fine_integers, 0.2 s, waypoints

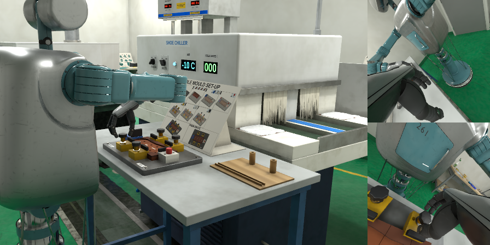R 394 56 87, -1 1 -100, -88 47 1, 39, tips 15 20 124, 24 74 125, 6 74 125. L 419 423 152, 0 0 -100, 43 90 0, 64, tips 15 -7 124, 21 -87 126, 4 -86 125. Base. Camera -454 -997 442, 74 64 -23, 66 -75 1
39446,5566,8680,16109,-26964,-152,3902,1502,1981,12435,2355,7398,12516,599,7369,12492,41895,42277,15195,-6917,-30597,-32,6440,1498,-694,12438,2114,-8662,12575,389,-8606,12524,0,0,0

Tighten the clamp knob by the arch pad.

39425,5561,8665,22311,-22216,-33,3848,1508,2120,12436,2355,7289,12514,599,7272,12490,41881,42281,15235,-6917,-30603,-19,6458,1504,-693,12439,2116,-8698,12575,395,-8574,12526,1,-2,-2
